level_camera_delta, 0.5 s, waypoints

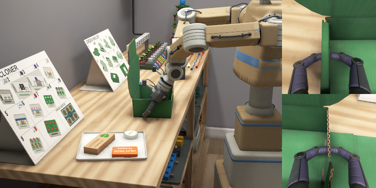R 45 597 1881, -61 79 4, 7 0 100, 0, tips 0 -9 130, 0 5 130. L 9 601 1639, -54 84 4, 8 0 100, 6, tips 0 9 130, 0 -14 130. Base. Camera 1409, 0 29 96, 100 0 0

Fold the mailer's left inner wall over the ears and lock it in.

R499501499500500500500t500516489i500475478 L499501499500500500494t500498498i500505497 B500500500
